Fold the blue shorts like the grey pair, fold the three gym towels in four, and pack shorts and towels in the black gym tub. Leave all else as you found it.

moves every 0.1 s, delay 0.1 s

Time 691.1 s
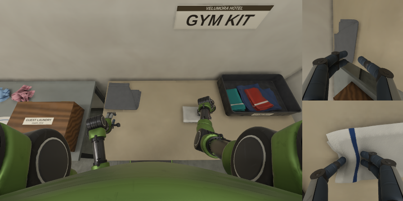C564 R610751339499600501400499501033t500476646i512526647m488526647e566652269 L438711318508574567500567426025t500521645i512480647m488480646e456648211 E500564

Rt500506500m500494500
Rt500506500i500494500m500494500
Rt500507499i500494499m500493499
Rt500508499i500493499m500493499
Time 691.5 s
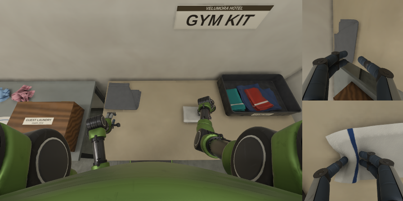C564 R610751339499600501400499501026t500480646i512524647m488523647e566652269 L438711318508574567500567426025t500521645i512480647m488480646e456648211 E500564

Rt500503499m500497499
Rt500507497m500493498
Rt500519491i500485495m500483494
Rt500530484i500476491m500475490
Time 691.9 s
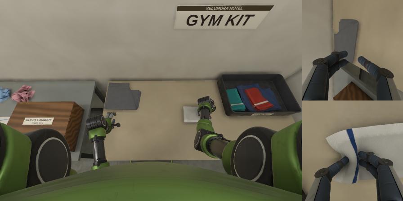C564 R610751339499600501400499501021t500484646i512522647m488522647e566652269 L438711318508574567500567426025t500521645i512480647m488480646e456648211 E500564

Rt500531482i500474489m500473488
Rt500527484m500475489
Rt500525485
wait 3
R499498498500500500500
R499494498500500502500
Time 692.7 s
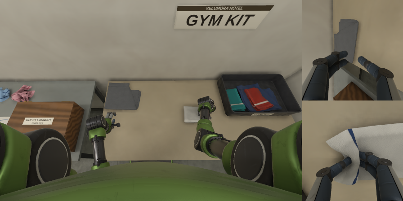C564 R610751338499600501400499501011t500490643i512519646m488518646e566652269 L438711318508574567500567426025t500521645i512480647m488480646e456648211 E500564

R497489498500501503500
R496484498500501505500
R495479499500502506500
R494475499500502507500
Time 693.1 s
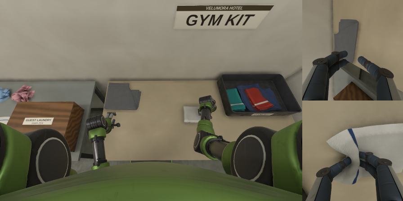C564 R609748338496600501400496502011t500490643i512519646m488518646e565652266 L438711318508574567500567426025t500521645i512480647m488480646e455648211 E500564

R494474499500503507500
R493475499500503508500
R493477499500505508500
R493478499500506507500
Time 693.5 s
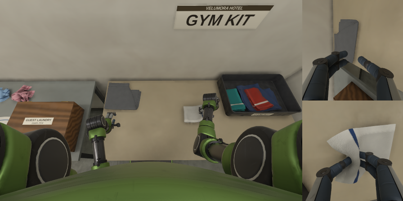C564 R607739338487599501401487505011t500491643i512519646m488518646e565653263 L438711318508574567500567426025t500521645i512480647m488480646e456648211 E500564

R494478499501508507500
R494478499501508506500
R494478499501509507500
R493479499501509506500
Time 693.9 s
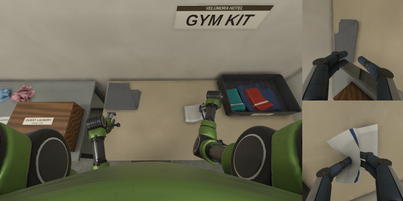C564 R605732338480598503403480513010t500491642i512519646m488518646e565653262 L438711318508574567500567426025t500521645i512480647m488480646e455648211 E500564

R493481500501509507500
R493482500501508507500
R493482500501508507500
R493483500501508506500
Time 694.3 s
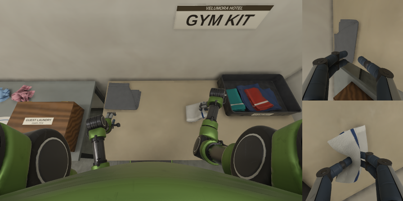C564 R602725338472596507407471523010t500491642i512519646m488518646e565653261 L438711318508574567500567426025t500521645i512480647m488480646e456648211 E500564

R493485499501508506500
R494488500501507505500
R496491500501506504500
R497493500501504503500
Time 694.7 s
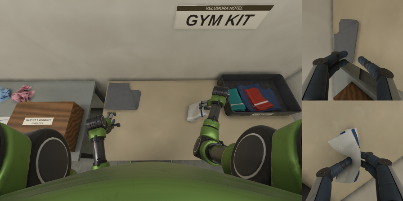C564 R600720339467594511411465530010t500492642i512519646m488518646e565654260 L438711318508574567500567426025t500521645i512480647m488480646e456648211 E500564

hold
hold
R499499499500501501500
hold
hold
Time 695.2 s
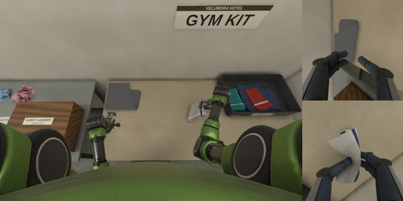C564 R599719339466593513413463532010t500492642i512519646m488519646e565654260 L438711318508574567500567426025t500521645i512480647m488480646e455648211 E500564

hold
R499497499501502501500
R498494498501504502500
R496491498502508503500
R495488499503510504500
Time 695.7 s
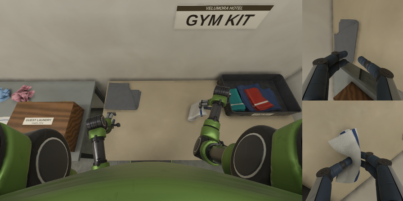C564 R599719339465593513414462533010t500492642i512519646m488519646e565654260 L438711318508574567500567426025t500521645i512480647m488480646e455648211 E500564

R493485500504513505500
R492481501505515506500
R491479502506517506500
R490477503506518507500
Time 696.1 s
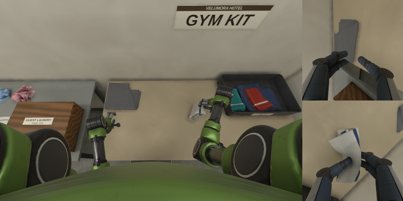C564 R597714340463590523421456543010t500492642i512519646m488519646e564654258 L438711318508574567500567426025t500521645i512480647m488480646e456648211 E500564

R489477505506519507500
R489476506506519508500
R488476507506519508500
R488476507506519507500
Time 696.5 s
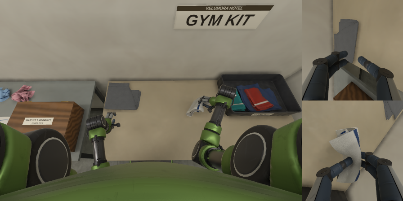C564 R593706342463585537436447555009t500492642i512519646m488519646e562655255 L438711318508574567500567426025t500521645i512480647m488480646e456648211 E500564

R488475508506518507500
R488475509506518507500
R488475509506518507500
R487475510506519507500
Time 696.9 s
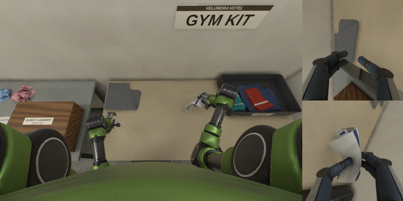C564 R590698345466579551453438563009t500493641i512519646m488519646e561655252 L438711318508574567500567426025t500521645i512480647m488480646e456648211 E500564

R487474511507519506500
R487474514507519505500
R486474516507519504500
R486474519507520503500
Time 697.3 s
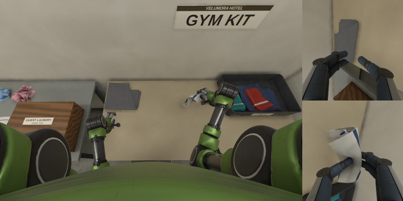C564 R585689350473572564472431567009t500493641i512519646m488519647e559655250 L438711318508574567500567426025t500521645i512480647m488480646e456648211 E500564

R485473521507519503500
R486474522507518503500
R488476521506516503500
R490480518505514503500
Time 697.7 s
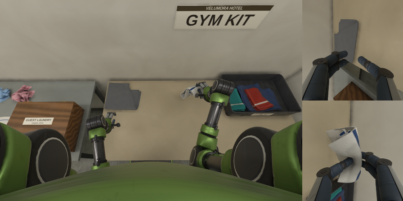C564 R581680357487566574489425565008t500493641i512519646m488519646e559655250 L438711318508574567500567426025t500521645i512480647m488480646e456648211 E500564

R492484514504511502500
R494488510504508502500
R496493505
hold
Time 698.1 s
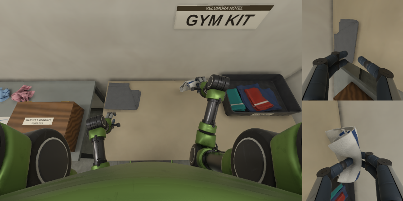C564 R578674363496562578499422562008t500493641i512519646m488519646e559655252 L438711318508574567500567426025t500521645i512480647m488480646e456648211 E500564

hold
hold
R500499499500501500500
hold
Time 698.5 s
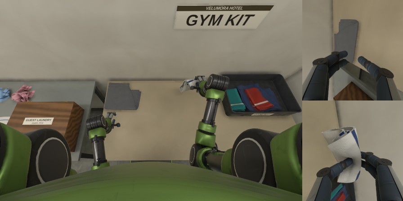C564 R578674364497561579501421561008t500493641i512519646m488519646e559655252 L438711318508574567500567426025t500521645i512480647m488480646e456648211 E500564

hold
hold
hold
hold
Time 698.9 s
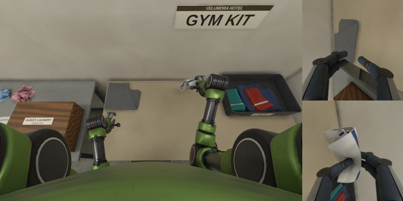C564 R578674364497561579501421562008t500493641i512519646m488519646e559655252 L438711318508574567500567426025t500521645i512480647m488480646e456648211 E500564

hold
hold
B500497500
B500490500
